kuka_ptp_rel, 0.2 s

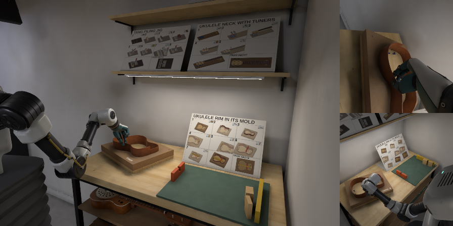R joints 28 4 99 -9 -89 -16, 548 -310 980, -1 -34 -94, 100 8 -4, 0, tips 15 39 124, 24 54 125, 6 50 123, -10 43 56, -22 42 51. Torso joints 394. Base. Camera -541 -720 1414, 97 12 -21, 12 -99 0

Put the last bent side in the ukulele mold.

PTP_REL {A1 -0.28, A2 0.34, A3 0.20, A4 0.70, A5 0.08, A6 -0.28}
